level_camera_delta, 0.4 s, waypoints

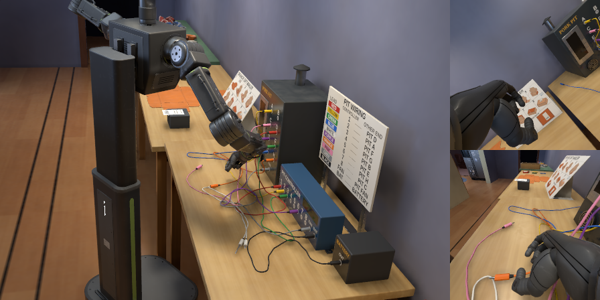R 52 918 1792, -57 81 -14, 2 18 98, 14, tips 14 21 90, 14 58 91, 5 37 63, -8 34 55, -18 32 50. L -216 640 2287, 33 94 7, -92 34 -21, 13, tips 14 -22 90, 14 -58 92, 5 -37 62, -8 -34 55, -18 -33 50. Base. Camera 994, 2 42 91, 100 -5 0

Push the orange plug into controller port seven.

R495535505522445496500t500500500i500500500m500500500r500500500l500500499 L500500500500500500501t500500500i500500500m500500500r500500500l500500500 B500500500
